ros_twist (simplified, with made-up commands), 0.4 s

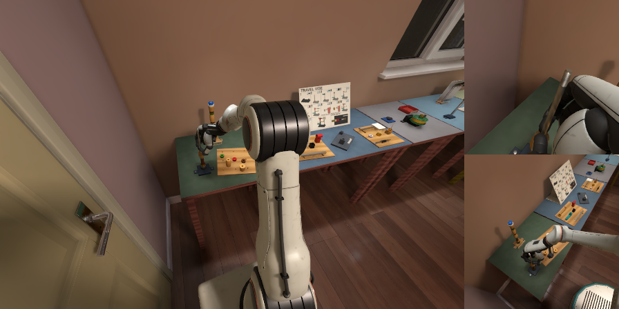R 712 51 141, -7 37 -93, 98 21 1, 0, tips 27 52 151, 27 78 153, 9 64 89, -15 61 79, -31 59 72. Camera 18 128 739, 70 -25 -67, -34 -94 0

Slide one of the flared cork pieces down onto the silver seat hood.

twist: {linear: {x: 0.001, y: -0.004, z: -0.004}, angular: {x: 0.00, y: 0.00, z: 0.00}}
gripper: {position: 0.000}
thumb: {thumb_x: 0.006, thumb_y: -0.004, thumb_z: -0.005}
index: {index_x: 0.002, index_y: 0.002, index_z: -0.004}
middle: {middle_x: 0.000, middle_y: 0.000, middle_z: 0.000}
ring: {ring_x: 0.000, ring_y: 0.000, ring_z: 0.000}
little: {little_x: 0.000, little_y: 0.000, little_z: 0.000}
